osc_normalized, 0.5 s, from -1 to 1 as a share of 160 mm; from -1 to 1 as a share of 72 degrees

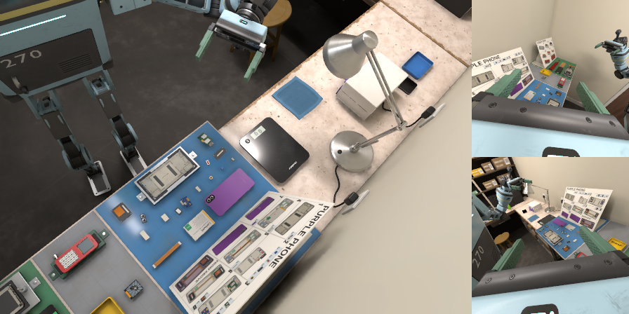R 376 -241 396, 29 92 -27, 95 -31 -2, 110. L 414 345 412, 56 -80 -19, -82 -57 -2, 110. Base. Camera 810 57 1027, -28 29 -91, 50 86 12

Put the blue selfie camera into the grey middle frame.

[0.000, 0.000, 0.000, 0.000, 0.000, 0.000, -1.00, 0.175, -0.072, -0.649, 0.111, 0.106, 0.225, 0.35, 0.000, 0.000, 0.000]
